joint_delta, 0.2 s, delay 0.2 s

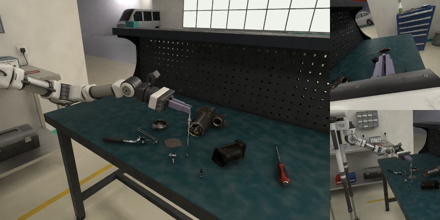R joints -22 58 83 108 129 28 -10, 690 -468 198, 25 -94 -22, -97 -26 0, 6. Torso joints 674. Camera 124 -827 478, 72 58 -40, 63 -78 1

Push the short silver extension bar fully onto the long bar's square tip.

R499506504500501496491534
